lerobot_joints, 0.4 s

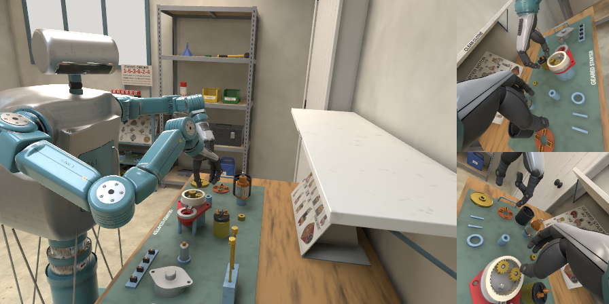R joints 75 13 -59 103 52 -83 25, 499 47 947, 0 1 -100, 64 77 1, 37, tips 15 21 124, 24 73 125, 6 73 125. L joints 92 68 -73 127 83 -63 15, 454 207 972, 0 1 -100, -71 71 1, 39, tips 15 -9 124, 15 -84 126, 6 -44 74. Torso joints 239. Base. Camera 689 -817 1327, -13 95 -30, 99 15 4
{"right_j1.pos": 75.4, "right_j2.pos": 13.4, "right_j3.pos": -59.5, "right_j4.pos": 103.2, "right_j5.pos": 52.3, "right_j6.pos": -83.1, "right_j7.pos": 24.9, "right_grip.pos": 38, "right_thumb_x.pos": 15.0, "right_thumb_y.pos": 21.0, "right_thumb_z.pos": 124.3, "right_index_x.pos": 23.9, "right_index_y.pos": 73.0, "right_index_z.pos": 125.3, "right_middle_x.pos": 6.3, "right_middle_y.pos": 72.7, "right_middle_z.pos": 125.0, "left_j1.pos": 92.0, "left_j2.pos": 68.1, "left_j3.pos": -73.2, "left_j4.pos": 127.1, "left_j5.pos": 83.4, "left_j6.pos": -63.5, "left_j7.pos": 15.3, "left_grip.pos": 41, "left_thumb_x.pos": 15.1, "left_thumb_y.pos": -9.2, "left_thumb_z.pos": 124.5, "left_index_x.pos": 15.4, "left_index_y.pos": -83.6, "left_index_z.pos": 125.5, "left_middle_x.pos": 6.1, "left_middle_y.pos": -43.6, "left_middle_z.pos": 74.0, "t1.pos": 238.9, "forward.pos": 0.0, "left.pos": 0.0, "turn_left.pos": 0.0}

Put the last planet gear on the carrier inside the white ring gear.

{"right_j1.pos": 77.5, "right_j2.pos": 5.6, "right_j3.pos": -59.8, "right_j4.pos": 77.1, "right_j5.pos": 53.1, "right_j6.pos": -72.1, "right_j7.pos": 10.4, "right_grip.pos": 39, "right_thumb_x.pos": 15.1, "right_thumb_y.pos": 20.6, "right_thumb_z.pos": 124.3, "right_index_x.pos": 23.9, "right_index_y.pos": 73.2, "right_index_z.pos": 125.3, "right_middle_x.pos": 6.2, "right_middle_y.pos": 72.8, "right_middle_z.pos": 125.0, "left_j1.pos": 92.0, "left_j2.pos": 68.1, "left_j3.pos": -73.2, "left_j4.pos": 127.1, "left_j5.pos": 83.4, "left_j6.pos": -63.5, "left_j7.pos": 15.2, "left_grip.pos": 41, "left_thumb_x.pos": 15.1, "left_thumb_y.pos": -9.3, "left_thumb_z.pos": 124.5, "left_index_x.pos": 15.4, "left_index_y.pos": -83.8, "left_index_z.pos": 125.5, "left_middle_x.pos": 6.1, "left_middle_y.pos": -43.5, "left_middle_z.pos": 74.1, "t1.pos": 238.8, "forward.pos": -0.2, "left.pos": 0.3, "turn_left.pos": 0.0}
